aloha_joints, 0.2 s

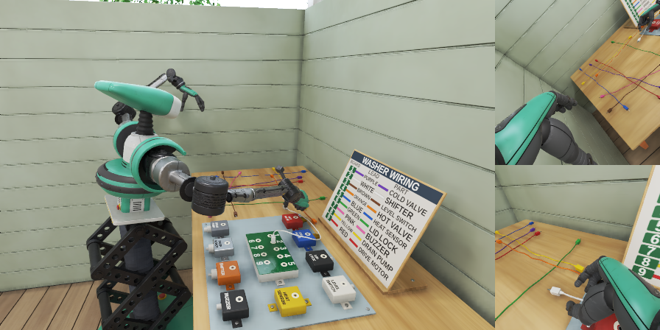R joints 90 85 -93 98 119 -31 13, 550 -346 53, 8 63 -77, 99 -12 0, 16, tips 15 25 124, 15 69 126, 6 44 74, -10 40 66, -21 39 59. L joints 18 108 29 93 125 -88 -14, 414 388 380, 0 0 -100, -85 52 0, 96, tips 15 12 123, 21 -106 124, 4 -106 125, -13 -107 122, -28 -104 102. Torso joints 209. Base. Camera -182 -1181 594, 50 81 -32, 85 -53 0
[0.309, 1.891, 0.500, 1.625, 2.175, -1.539, -0.250, 1.00, 0.015, 0.012, 0.123, 0.021, -0.106, 0.124, 0.004, -0.106, 0.125, -0.013, -0.107, 0.122, -0.028, -0.104, 0.102, 1.573, 1.489, -1.624, 1.706, 2.084, -0.548, 0.229, 0.17, 0.015, 0.025, 0.124, 0.015, 0.069, 0.126, 0.006, 0.044, 0.074, -0.010, 0.040, 0.066, -0.021, 0.039, 0.059, 0.209, 0.000, 0.000, 0.000]

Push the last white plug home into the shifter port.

[0.308, 1.891, 0.499, 1.624, 2.176, -1.539, -0.250, 1.00, 0.015, 0.012, 0.123, 0.021, -0.106, 0.124, 0.004, -0.106, 0.125, -0.013, -0.107, 0.122, -0.028, -0.104, 0.102, 1.563, 1.461, -1.631, 1.716, 2.040, -0.510, 0.273, 0.16, 0.015, 0.026, 0.124, 0.015, 0.068, 0.126, 0.006, 0.044, 0.074, -0.010, 0.041, 0.066, -0.021, 0.039, 0.060, 0.209, 0.000, 0.000, 0.000]
